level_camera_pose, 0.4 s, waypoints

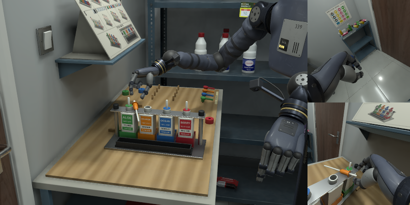R -69 427 1232, -27 81 -52, -89 -42 -19, 17, tips 15 25 124, 15 69 126, 6 43 74, -10 40 66, -22 39 60. L 235 408 624, -25 97 -3, 43 14 89, 0, tips 15 -37 124, 17 -57 126, 6 -44 74, -10 -40 66, -21 -39 60. Base. Camera 610, 0 35 94, 100 1 0
R483607558473581448411458481017t500500500i500500500m500500500r500500500l500500500 L559602406475597497543514589000t500500500i500500500m500500500r500500500l500500500 B500500500

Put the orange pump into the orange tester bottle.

R481612555474581447411459481008t500506500i500494500 Ll501500500
